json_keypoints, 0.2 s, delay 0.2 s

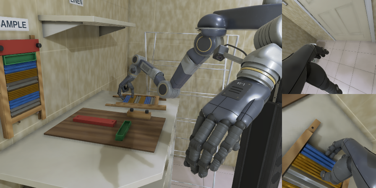R 222 -684 34, -18 14 -97, 76 -60 -23, 43, tips 15 18 124, 24 76 125, 6 76 125, -10 41 64, -22 40 58. L 521 217 221, 0 0 -100, -100 0 0, 96, tips 15 12 123, 21 -106 124, 4 -106 125, -13 -107 122, -28 -104 102. Base. Camera 817 430 426, -51 -81 -28, -85 52 4
{"right": {"points": [242.7, -701.4, 150.7, 197.4, -664.9, 41.1, 245.8, -703.1, 26.7], "thumb": [14.8, 17.5, 124.0], "index": [24.0, 75.6, 124.8], "middle": [6.1, 76.1, 125.1], "ring": [-10.0, 40.6, 63.7], "little": [-21.9, 39.6, 57.5]}, "left": {"points": [521.8, 217.3, 341.1, 463.5, 217.3, 221.3, 579.5, 217.3, 221.0], "thumb": [15.1, 12.0, 123.1], "index": [21.1, -105.7, 124.2], "middle": [4.0, -106.2, 125.3], "ring": [-12.5, -106.9, 121.5], "little": [-28.1, -104.4, 102.2]}, "base": [0.0, 0.0, 0.000]}

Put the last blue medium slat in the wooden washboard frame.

{"right": {"points": [239.9, -698.6, 150.9, 193.6, -661.3, 41.6, 244.0, -701.0, 26.6], "thumb": [14.8, 15.5, 124.0], "index": [23.5, 78.6, 125.9], "middle": [6.1, 78.0, 125.1], "ring": [-10.0, 40.6, 65.9], "little": [-21.3, 39.6, 58.6]}, "left": {"points": [522.0, 217.2, 341.0, 463.8, 217.1, 221.1, 579.8, 217.2, 220.9]}, "base": [-0.2, 0.0, 0.000]}
